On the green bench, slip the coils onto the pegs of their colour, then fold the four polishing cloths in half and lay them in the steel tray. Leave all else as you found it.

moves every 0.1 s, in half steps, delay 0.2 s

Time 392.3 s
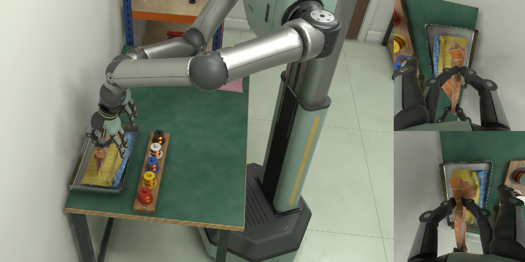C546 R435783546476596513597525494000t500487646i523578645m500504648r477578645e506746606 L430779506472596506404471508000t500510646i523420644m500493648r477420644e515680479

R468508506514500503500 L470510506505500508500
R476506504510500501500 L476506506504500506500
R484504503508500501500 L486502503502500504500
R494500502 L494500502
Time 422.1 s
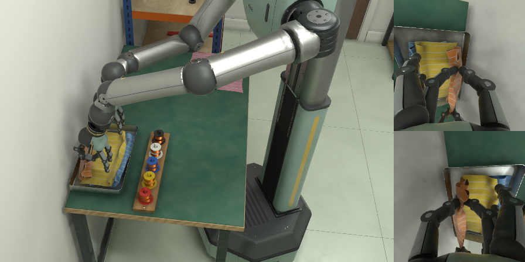C546 R426798552475597502596525491000t500494643i523574646m500511647r477574647e506748612 L420795505468594507406467508000t500508646i523421645m500491648r477423645e511694492

R516506499499500492500 L520508499497500490500
R516506499499500492500 L520508501499500490500
R518508501500500494500 L522510501499500490500
R520510499500500494500m500493497 L526512498499500492500
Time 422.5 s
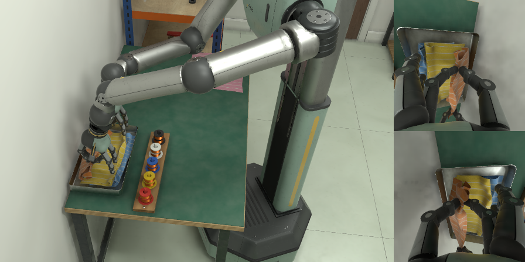C546 R429800551480598502598520491000t500494643i523574646m500511647r477574647e507748610 L423797504474596506404473508000t500508646i523421645m500491648r477423645e510695494

R522512499499500492500 L526512500499502492500
R520510499499500492500 L524512496497500492500
R520510501499500492500 L524514498497500492500
R518512501500500494500 L526514500499500492500
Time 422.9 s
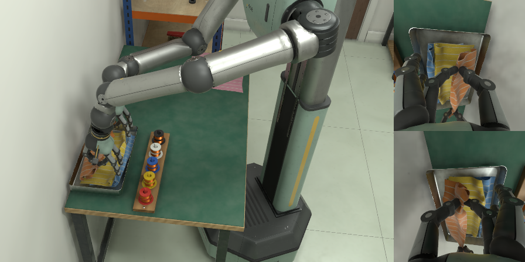C546 R433803551487599502599514491000t500494643i523574646m500512647r477574647e510749608 L428800504481598505402481509000t500508646i523421645m500491648r477423645e510697496

R518512499498500494500 L526514498500500494500
R520512499498500494500 L526514498500500494500
R522512499500500494500 L526514498500500494500
R520512499500500494500 L526512498500500496500
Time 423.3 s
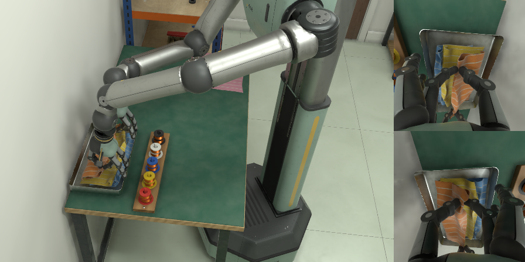C546 R437806551492600500599508490000t500494642i523574646m500512647r477574647e512750607 L433804503486599505401486509000t500508646i523421645m500491648r477423645e510699497

R516510501500500496500 L524510498500500496500
R514508501500500496500 L520508501
L512504501
R504500500
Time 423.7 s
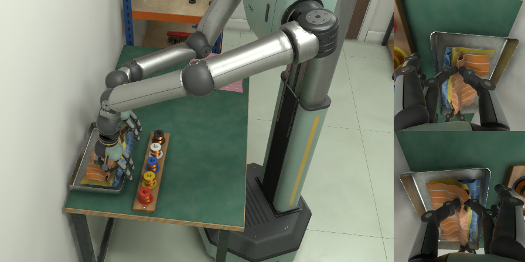C546 R441809550495600500599505491000t500494642i523574646m500512647r477574647e514751606 L437807503490599505401489509000t500508646i523421645m500491648r477423645e511699495

hold
L504498502
hold
R506498502 L506498502
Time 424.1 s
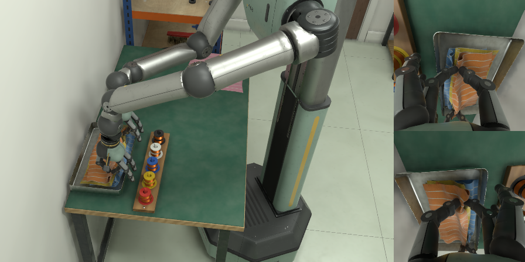C546 R441809550496600500599504490000t500494642i523574646m500512647r477574647e514751606 L438808503490599505401490509000t500508646i523421645m500491648r477423645e511700494

R512498501500500498500 L510498499500500498500
R516498501500500496500 L512498499
R516498499 L514498499500500496500
R516500501500500498500 L514498499
R516500501500500496500 L512500501498502498500
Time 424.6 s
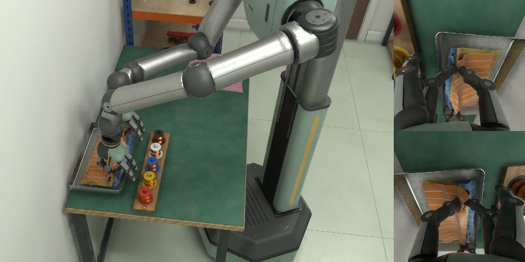C546 R443809550498600500600502490000t500494642i523574646m500512647r477574647e515751606 L439808503491599505401490509000t500508646i523421645m500491648r477423645e511699494

R512498501 L510498499498500498500
L508498501500500498500
hold
hold
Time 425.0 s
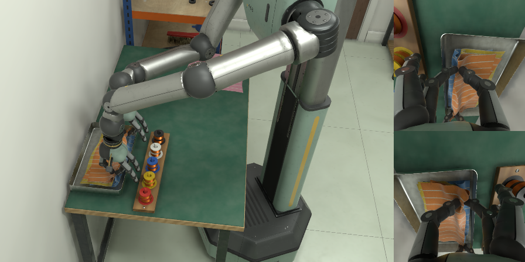C546 R446809550500600500600500490000t500494642i523574646m500512647r477574647e517752605 L441808502493600504401493509000t500507646i523421645m500491648r477423645e511699494

hold
hold
R502496500t500492503i500523488m500500499r500523487 L502496502
R502494500t500487503i500527483m500504499r500528483 L502492502t500492495i500494497m500516492r500493497
R502488502t500481503i500523485m500508499 L504486502t500507498i500484490m500499497r500486492
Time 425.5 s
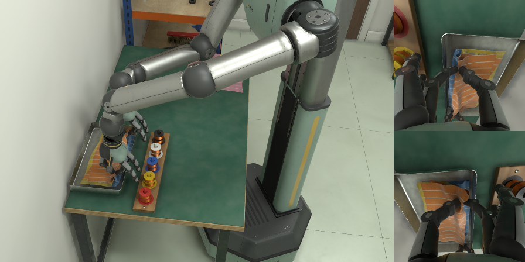C546 R446809550500600500600500490001t500493643i523579645m500512647r477579645e517752605 L441808502494600504401493510000t500507646i523421645m500491648r477423645e511699494

R502482502t500483501i500512491m500511500r500511491 L504480500500500502500t500517499i500483489m500487498r500481489
R504478502502500502500t500489500m500510500 L502476500t500518499i500487491m500484499
R502474500t500496499m500506500 L502476500500500502500i500489492r500488491
R502472502502500502500 L502474504t500507500i500492494m500494500r500493494
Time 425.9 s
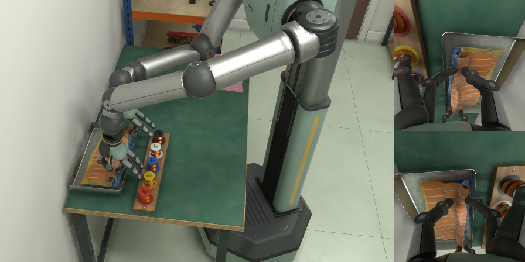C546 R446807550500600500600500490026t500477646i523602630m500520646r477601630e517752605 L441806502493600504401492510012t500516645i523407636m500486646r477407637e512698492

R502472500502500502500 L502470504500500502500
R502468500504500504500 L502466506502500502500
R500462498506500506500 L503464508504500502500
R500458498506500506500 L501462512
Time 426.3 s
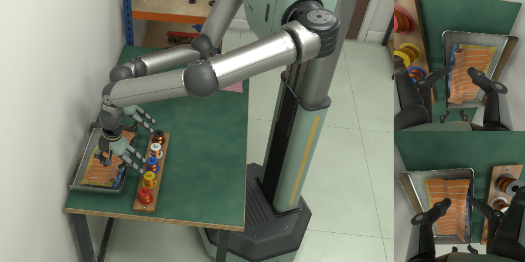C546 R446801550498600502600502490032t500475645i523603629m500524646r477602629e517752604 L441800503491600504401491510031t500525645i523397629m500476646r477398630e512694488

R500460498506500504500 L501462512504500500500
R500466498504500504500 L501468510
R500476500 L503478508502500502500
L502486506
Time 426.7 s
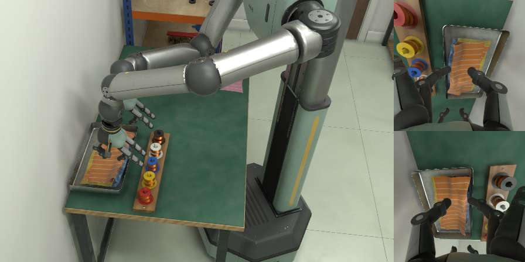C546 R446792549494600507599506490032t500475645i523603629m500524646r477602629e516751603 L440792505491599507401490509031t500525645i523397629m500476646r477398629e513689485

R502496502502500500500
R502498502
hold
hold
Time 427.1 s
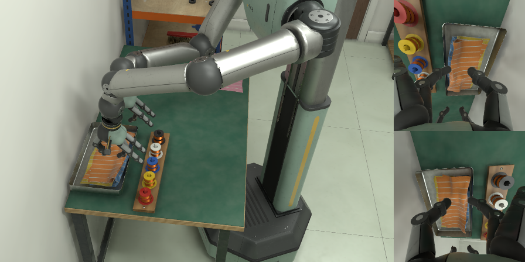C546 R446790549494600508599507491032t500475645i523603629m500524646r477602629e515750602 L440790506490599508401489509031t500525645i523397629m500476646r477398629e514687483

hold
B498498497
B491493489
B481486478
B472479467
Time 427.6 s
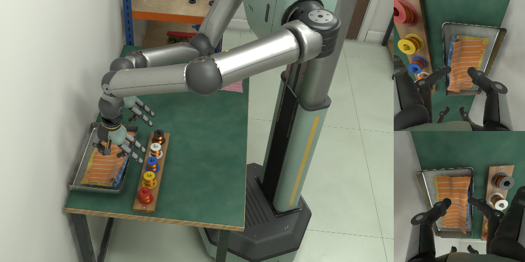C546 R446791550494599508599507490032t500475645i523603629m500524646r477602629e517750605 L440790507490599508401489510031t500525645i523397629m500476646r477398629e513687486

B464473457
B457468449
B451465443
B449464439
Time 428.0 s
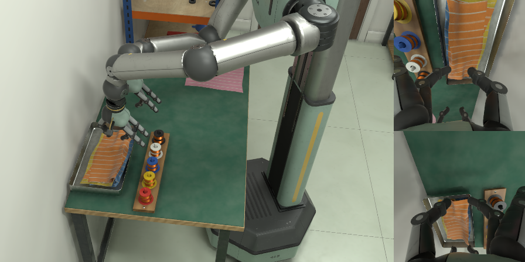C546 R453790580495599509597507479032t500475645i523603629m500524646r477602629e532750629 L442790538491599509403489521031t500525645i523397629m500476646r477398629e513687511

B449464439
B450465441
B453467444
L502500496 B458470450
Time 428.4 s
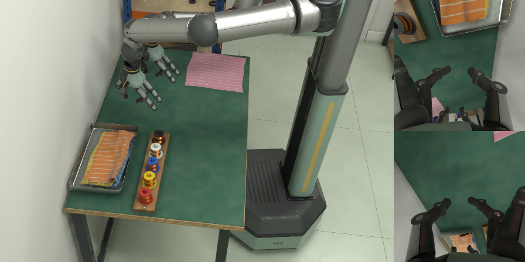C546 R472790628496600509592507461032t500475645i523603629m500524646r477602629e558750661 L454790588493599510408489539031t500525645i523397629m500476646r477398629e518687548

B466474458
B475480469
B483487479
B493495491
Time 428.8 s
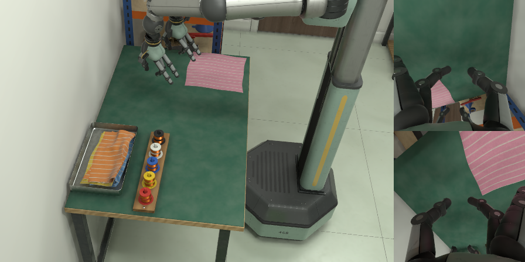C546 R493790661498600509585507448032t500475645i523603629m500524646r477602629e579750680 L469789625494599511415489551031t500526645i523397629m500476646r477398629e525687574

hold
hold
hold
hold
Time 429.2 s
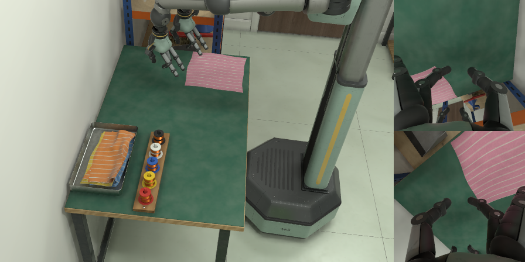C546 R496791666498600510584507446032t500475645i523603629m500524646r477602629e582750682 L471790630495599511416489553031t500526645i523397629m500476646r477398629e526687577

hold
hold
hold
hold
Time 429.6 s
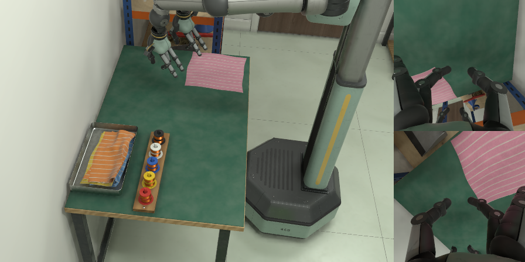C546 R496790666498600510584507446032t500475645i523603629m500524646r477602629e582750682 L471790630495599512416489553031t500526645i523397629m500476646r477398629e526687576

hold
R510502503500498500500 L514500503500498500500
R518504507502494498500 L528504504502494498500
R529510510504490498500 L545510507504490496500
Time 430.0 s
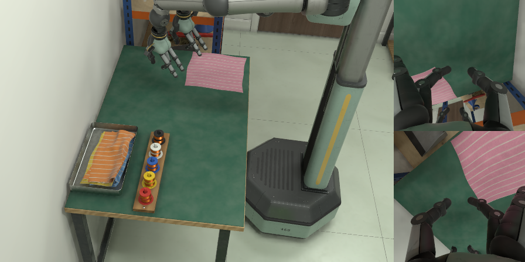C546 R496791666498600510584507446032t500475645i523603629m500524646r477602629e583750682 L472790630495599512416489553031t500526645i523397629m500476646r477398629e526687576

R537514512506488496500 L555514510504488496500
R545518515506484496500 L563516512506486494500
R551520519506482494500 L569518512506484494500
R553522521506482494500 L569518514506482494500
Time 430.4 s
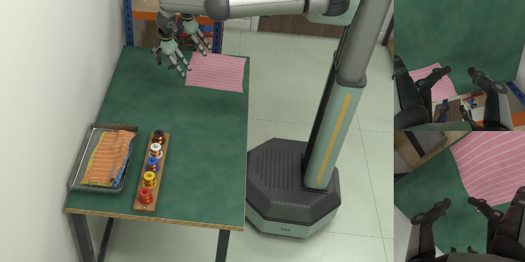C546 R503793668500599513588506454032t500475645i523603629m500524646r477602629e589754683 L481793632497599514412491546031t500526645i523397629m500476646r477398629e527690569

R551522521508482493500 L569520516505484492500
R553522521508482493500 L569520514505484492500
R551522519506482494500 L569518514506484494500
R551522519506482494500 L571520513506484494500
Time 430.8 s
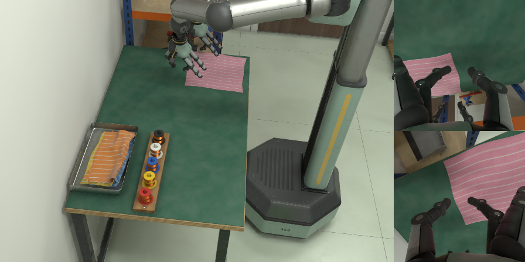C546 R513798672502598517594504466032t500475645i523603629m500524646r477602629e596758685 L495797635500598517407494535031t500525645i523397629m500476646r477398629e528694564

R549520517508482493500 L569520514506484494500
R541518515508482493500 L565518512505482492500
R531518512506484494500 L561518512507482492500
R527522512503492492500 L555524512505488492500
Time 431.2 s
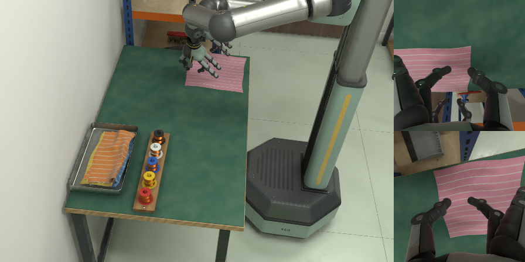C546 R525803677504597524598501481032t500475645i523603629m500524646r477602629e606762688 L511802638502597522402498521031t500526645i523397629m500476646r477398629e531702558

R525526514501500492500 L547526511503496490500
R523528517501502490500 L539528510501500490500
R519528515501504490500 L531528510501502490500e501514518
R513520509499504492500 L523524509501504490500
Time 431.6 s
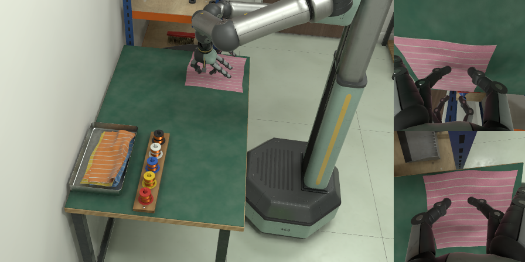C546 R530809680508596526599495486032t500475645i523603629m500524646r477602629e609762689 L522808640508596526401504514031t500526645i523397629m500476646r477398629e533707557

R508514505500502494500 L514516503501502492500
R504506504 L510508501
hold
hold
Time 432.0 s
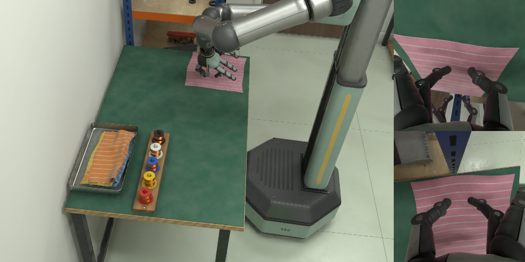C546 R533813682514596526598490484032t500475645i523603629m500524646r477602629e609762689 L526813642514595526402510516031t500526645i523397629m500476646r477398629e533709560

hold
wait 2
L500500502
hold
hold
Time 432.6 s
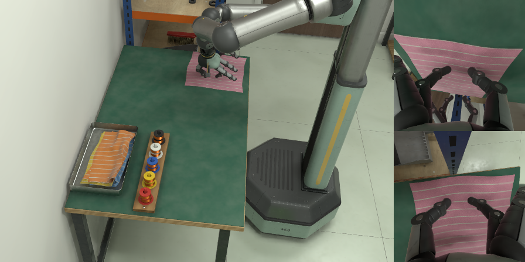C546 R533813682514595526598490484032t500475645i523603629m500524646r477602629e609762689 L527813642514595527402511516031t500526645i523397629m500476646r477398629e533709560

hold
R504508500 L498506498500502500500
R504516500500502498500 L496514498
R504518500 L498518498500502500500
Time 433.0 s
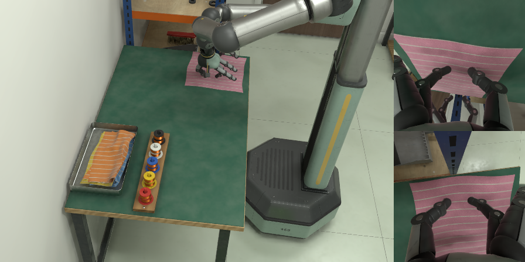C546 R533814682514595526598490484032t500475645i523603629m500524646r477602629e609762690 L526814642515595526402511516031t500526645i523397629m500476646r477398629e533710560

R502516498500502500500 L498518498
R504514498 L498514498
R504510500 L502508500
R502508500 L502508500
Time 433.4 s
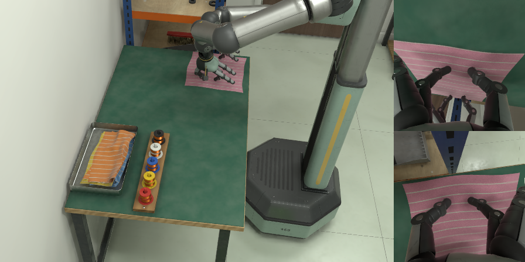C546 R533818682516595526598489482032t500475645i523603629m500524646r477602629e608762691 L525818642515595526402511517031t500526645i523397629m500476646r477398629e534712562

R502508500 L502508500
R504510500t500499501 L504508500
hold
R504508500 Lt500502501
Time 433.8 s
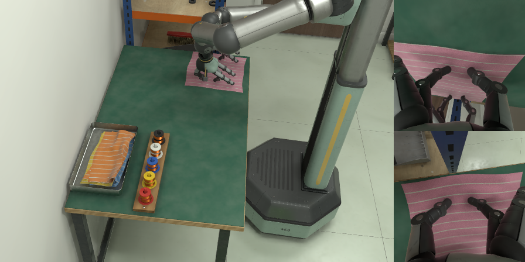C546 R533818682515595526598490482031t500476644i523603629m500524646r477602629e608762691 L525818642514595527402510517030t500524644i523397629m500476646r477398629e534712562

Rt500498501
Rt500497502 Lt500503501
R508508499 L510506499498502496500
R514508499t500496502 L514506497
R516508499 L516508497
R518510499500500494500 L518508497500500496500t500501501
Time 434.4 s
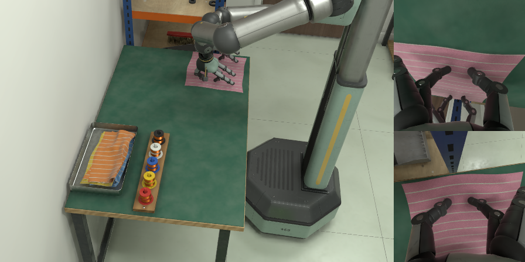C546 R533818681514595526598491482032t500474645i523603629m500524646r477602629e609762691 L526818642515595526402510518032t500526645i523397629m500476646r477398629e534712562

R520510499 L520508497
R520512499 L522508497t500498501
R522512501t500504500 L526510496
R524512500t500507500 L526510496t500494500
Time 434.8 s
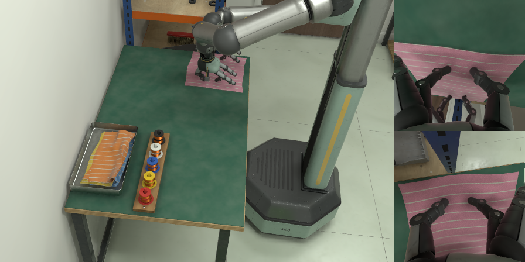C546 R535818681514595526598490482038t500468646i523603629m500524646r477602629e610763691 L527818642514595527402510517036t500531645i523397629m500476646r477398629e534712561

R524512500t500510499 L528510496t500492499
R524514500t500512499 L528510496t500490499
R524514500t500513498 L526510496t500489498
R524512500t500515498 L524510496t500488498
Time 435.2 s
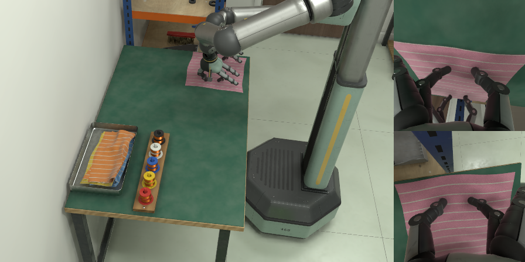C546 R538818681514596526598491482040t500466646i523603629m500524646r477602629e613763691 L530818641514595527402509517037t500531646i523397629m500476646r477398629e535712559

R524512500t500515497 L524510496t500489498
R522512501t500513497 L522508495t500490498
Rt500511497 L518508495
Rt500509498 Lt500494499
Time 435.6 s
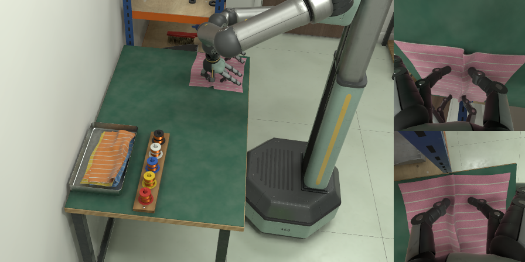C546 R540818680514595526598490482031t500475645i523603629m500524646r477602629e616764691 L533818641515595527402510517030t500524645i523397629m500476646r477398629e535713558

Rt500506499 L508506497
Rt500504500 Lt500497500
R510506501500500498500t500502500 Lt500498500
R510506501500498500500t500501500 L510504497498500500500t500499500
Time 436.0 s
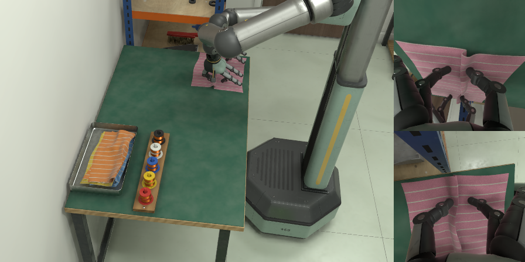C546 R541819680515595526598489482027t500480644i523603629m500524646r477602629e616764691 L533818641515595527402511517028t500522644i523397629m500476646r477398629e535713558

R510504501500498502500t500500501 L512504499498498504500t500500501
R510502501500498504500t500499501 L512502499500498504500
R510500501500498506500t500499501 L510500499500498506500t500501500
R508500503500498506500t500499500 L508500501500498506500
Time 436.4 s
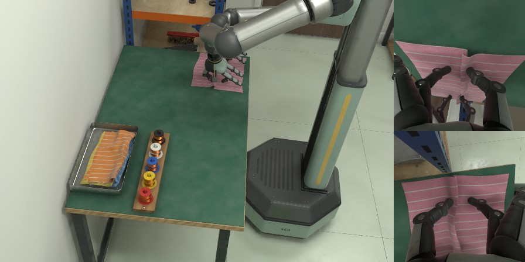C546 R542819680512596526598492483028t500479644i523603629m500524646r477602629e617764691 L534818641512596526402508517029t500523645i523397629m500476646r477398629e535713558

R506500504500498506500t500498500 L506498502500498506500t500501499
R504500502500498506500 L504498500501498508500t500502500
R502500498501498508500t500498500 L504500500501498508500
R502502498501498508500t500498500 L504502500501498508500
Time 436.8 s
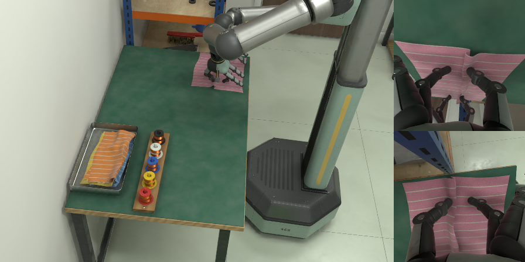C546 R543819681507596527599497485030t500477645i523603629m500524646r477602629e621765695 L535818641506596527401502515030t500524645i523397629m500476646r477398629e536714556

R504504500501498508500 L504504500501498508500
R504504500501498508500 L502504500501498508500t500501500
R502506500500498506500 L502502500500498506500
R500506502500498504500m500500501 L500502500500498504500m500500501
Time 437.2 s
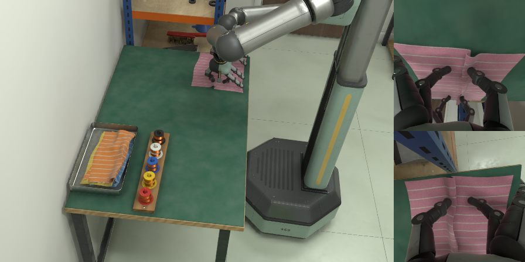C546 R543819680500596528599504486031t500475645i523603629m500524646r477602629e622764699 L535819641500596527401497514031t500525645i523397629m500476646r477398629e537715555

R496506502 L496504500
R492506503t500501500m500500501 L492504501m500499501
R490506503t500505499i500498501m500493499r500498502 L490504501500500502500
R488506503t500510497i500495504m500485496r500496504 L486504503
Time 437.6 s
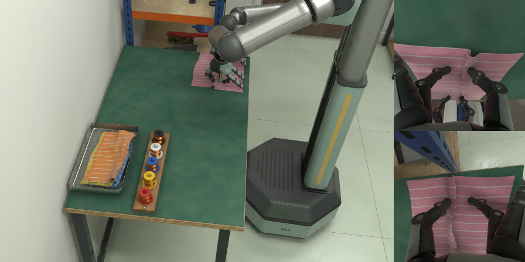C546 R542819680499596528599505487033t500475645i523603629m500526646r477602629e622764700 L535819641499596528401495513032t500525645i523397629m500475646r477398629e537715555

R486506503t500512496i500494505m500479494r500494505 L484504503t500499500
R484506505t500510497i500494505m500481495r500494505 L482506503t500494499i500502502m500511498r500503502
R488502505500500502500t500505499i500494505m500493499r500494505 L482506503t500489497i500505504m500521495r500506505
R490500503t500487504i500506495m500514505r500505495 L482506501t500488496i500508506m500526493r500506505
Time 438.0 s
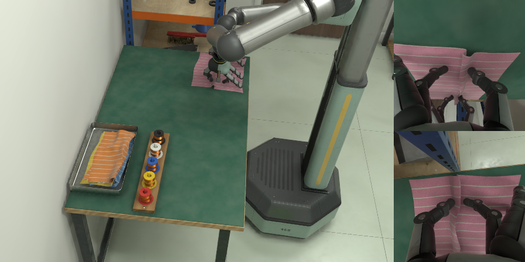C546 R539820681499596528599505487006t500486641i523597634m500510641r477598633e619764700 L533819641500596528401496513038t500524645i523398629m500468647r477398630e537714556

R488498503t500483505r500506495 L486504501t500490497i500507505m500521494r500506505
R488500503t500480505i500507494m500514504r500506494 L488500503t500507502i500495496m500491503r500495496
R490502503t500484503m500512503r500503498 L488498503t500512503i500493494m500485505
R490504503t500487502m500511503r500499501 L490498503i500494495
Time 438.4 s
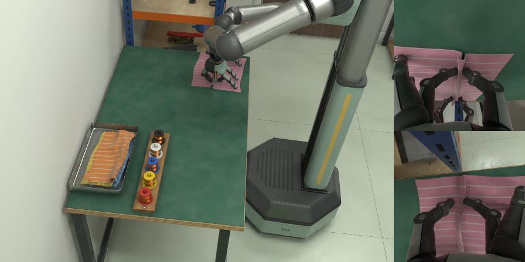C546 R536819681498596528599506487023t500477644i523602630m500518644r477604628e617764700 L529820642499596527401495513006t500515642i523402633m500491642r477403634e536714556

R490504503m500510503 L492500503t500508502i500499499m500491503
Rt500501500 L496500502t500503501i500498498m500491503
Rt500506499 Lm500492503
Rt500508499 Lm500492502
